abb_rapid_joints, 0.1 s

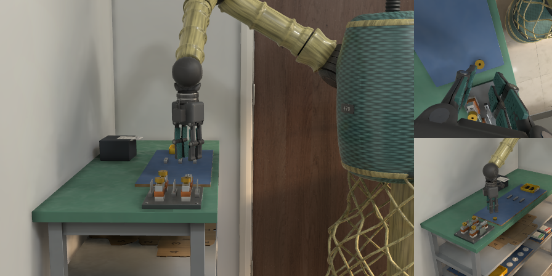R joints 127 26 42 112 -64 -54 32, 678 -92 101, -1 0 -100, -51 86 0, 36. Torso joints 634. Camera 1219 1398 394, -37 -92 -16, -93 37 0
MoveAbsJ [127.4,26.2,41.8,111.6,-63.8,-54.3,31.9], vmax, fine, tool0;
g_MoveTo 35.9;
Set_torso [634.5];

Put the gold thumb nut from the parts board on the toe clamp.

MoveAbsJ [124.7,29.0,43.6,112.6,-68.2,-55.7,12.9], vmax, fine, tool0;
